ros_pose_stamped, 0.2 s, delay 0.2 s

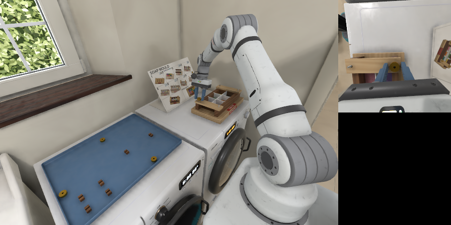R 568 -375 962, -2 20 -98, 100 8 -1, 36. Base. Camera 78 351 1424, 61 -57 -54, -71 -70 -7
pose: {position: {x: 0.5677, y: -0.3748, z: 0.9620}, orientation: {x: -0.673, y: -0.732, z: -0.066, w: 0.078}}
gripper: {position: 0.0365}
base: {forward: 0.0000, left: 0.0000, turn_left: 0.000}

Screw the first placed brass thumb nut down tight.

pose: {position: {x: 0.5680, y: -0.3747, z: 0.9611}, orientation: {x: -0.674, y: -0.739, z: -0.004, w: 0.008}}
base: {forward: -0.0001, left: 0.0000, turn_left: 0.000}
